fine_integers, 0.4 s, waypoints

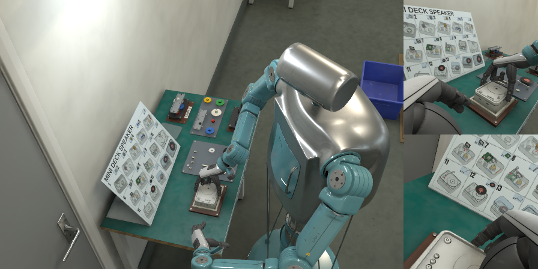R 362 -160 854, 16 27 -95, 86 -51 0, 58, tips 15 -3 125, 15 96 126, 6 45 62. L 398 85 938, -64 -37 -67, -50 86 0, 96, tips 15 12 123, 21 -106 124, 4 -106 125. Base. Camera 556 856 2367, -12 -65 -75, -97 25 -6
36232,-15970,85430,-25656,-14710,-4120,5847,1498,-314,12510,1497,9562,12626,637,4504,6230,39794,8528,93825,6074,-22411,2678,9600,1514,1194,12311,2122,-10562,12425,408,-10616,12531,0,0,0

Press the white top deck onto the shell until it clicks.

36212,-15953,87414,-25658,-14711,-4118,5769,1504,-291,12512,1502,9537,12629,638,4506,6220,39772,8522,93839,6073,-22411,2678,9600,1512,1192,12311,2122,-10561,12426,408,-10614,12531,-18,0,-1
